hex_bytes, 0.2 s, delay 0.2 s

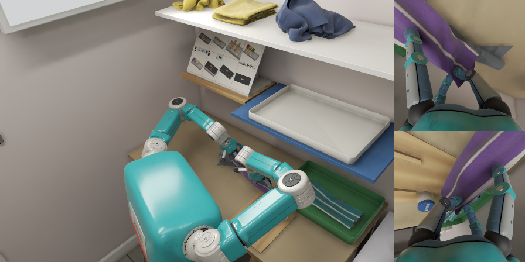R 208 1028 1002, 41 88 25, 80 -47 37, 0, tips 0 -1 123, 75 0 122, 0 12 124, -75 0 122. L 104 1033 1190, 41 87 25, -82 48 -32, 0, tips 0 -7 119, 85 0 117, 0 -20 122, -75 0 122. Base. Camera 1153, -5 59 80, 100 8 0

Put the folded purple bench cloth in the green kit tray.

7898AE83575F8927E2FFF80080080080080080080080080080080080086577481F89D7737C9FFF800800800800800800800800800800800800800800800
